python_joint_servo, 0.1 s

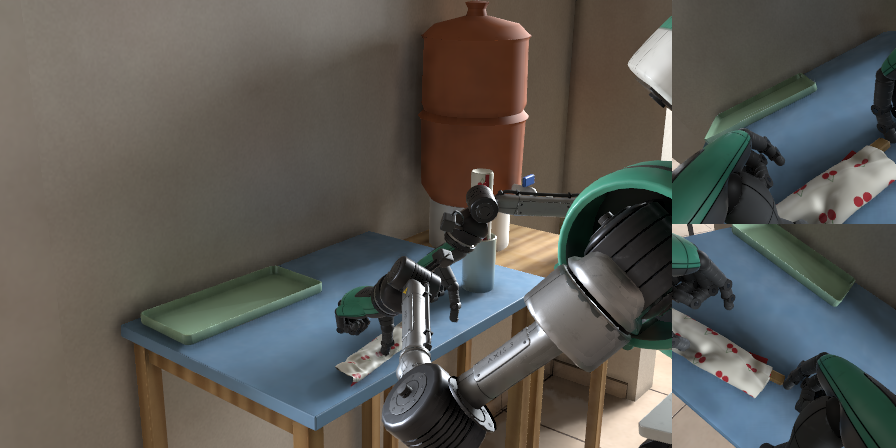R joints 62 40 -61 90 59 -67 37, 564 -119 24, -25 17 -95, 96 19 -21, 44, tips 15 6 124, 15 87 125, 6 44 74, -10 40 66, -22 39 60. L joints 46 27 -53 98 12 -61 62, 592 33 26, 22 -23 -95, -98 -2 -22, 44, tips 15 -6 124, 15 -87 125, 6 -43 74, -10 -40 66, -22 -39 60. Torso joints 234. Base. Camera -282 1044 665, 65 -70 -31, -73 -68 -1
right.servo_j([1.086, 0.695, -1.071, 1.567, 1.029, -1.164, 0.650])
right.gripper.move(0.044)
right.move_thumb(0.015, 0.006, 0.124)
right.move_index(0.015, 0.087, 0.125)
right.move_middle(0.006, 0.044, 0.074)
right.move_ring(-0.010, 0.040, 0.066)
right.move_little(-0.022, 0.039, 0.060)
left.servo_j([0.796, 0.473, -0.932, 1.712, 0.205, -1.061, 1.085])
left.gripper.move(0.044)
left.move_thumb(0.015, -0.006, 0.124)
left.move_index(0.015, -0.087, 0.125)
left.move_middle(0.006, -0.043, 0.074)
left.move_ring(-0.010, -0.040, 0.066)
left.move_little(-0.022, -0.039, 0.060)
torso.move(0.234)
base.move(0.000, 0.000, 0.000)

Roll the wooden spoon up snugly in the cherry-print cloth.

right.servo_j([1.089, 0.681, -1.075, 1.569, 1.018, -1.170, 0.664])
right.gripper.move(0.043)
right.move_thumb(0.016, 0.006, 0.125)
right.move_index(0.016, 0.087, 0.125)
right.move_little(-0.021, 0.040, 0.059)
left.gripper.move(0.043)
left.move_thumb(0.015, -0.007, 0.124)
left.move_little(-0.021, -0.039, 0.060)
